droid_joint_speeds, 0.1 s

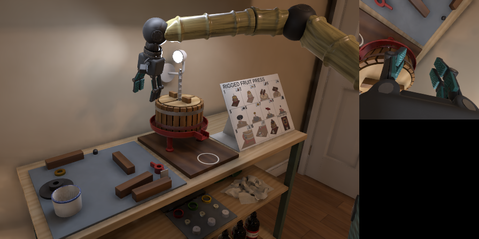R joints 119 29 65 84 100 76 -46, 906 -135 1001, 29 -8 -95, 95 12 28, 68. Torso joints 498. Camera 227 542 1274, 56 -74 -37, -79 -62 3

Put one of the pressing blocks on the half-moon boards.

[0.09, -0.12, -0.14, 0.30, -0.32, -0.24, 1.58, 0.35, 0.000]
